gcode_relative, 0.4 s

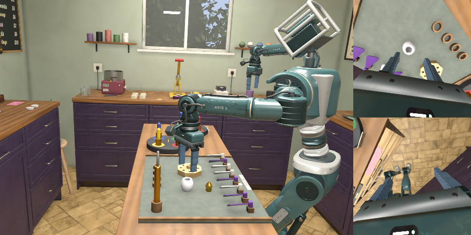R 382 -291 1140, 0 0 -100, 0 -100 0, 110. L 244 594 975, -1 0 -100, 91 -40 -1, 62. Base. Camera -249 1377 1368, 56 -80 -24, -81 -58 4

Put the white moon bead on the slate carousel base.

T2 G91 G1 X-6.9 Y6.6 Z-19.5
